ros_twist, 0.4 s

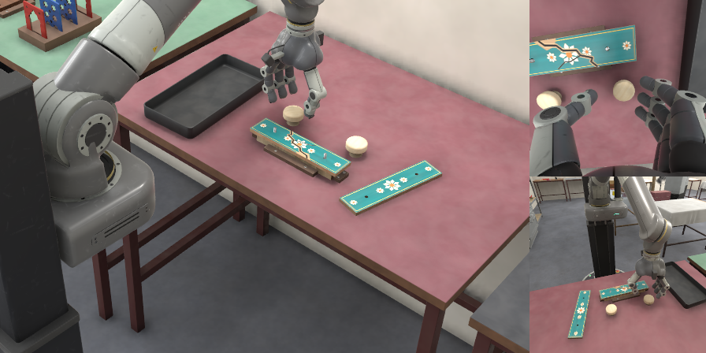R 718 96 877, 0 0 -100, 14 99 0, 69, tips 0 -47 176, 30 45 178, 0 45 178, -30 45 177. Base. Camera -556 -960 1988, 58 52 -63, 69 -73 3

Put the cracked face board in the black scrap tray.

twist: {linear: {x: -0.114, y: -0.119, z: 0.013}, angular: {x: -0.01, y: 0.01, z: -2.07}}
gripper: {position: 0.070}
thumb: {thumb_x: 0.000, thumb_y: 0.000, thumb_z: 0.000}
index: {index_x: 0.000, index_y: 0.000, index_z: 0.000}
middle: {middle_x: 0.000, middle_y: 0.000, middle_z: 0.000}
ring: {ring_x: 0.000, ring_y: 0.000, ring_z: 0.000}
cmd_vel: {linear: {x: 0.000, y: 0.000}, angular: {z: 0.000}}
